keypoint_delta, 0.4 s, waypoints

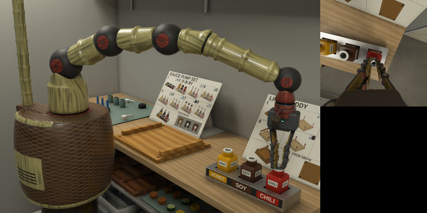R 395 518 1133, -1 100 -1, 85 0 -52, 17. Base. Camera 664, 0 28 96, 100 0 0

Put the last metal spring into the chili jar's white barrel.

R500500500484500510517500490 B500500500
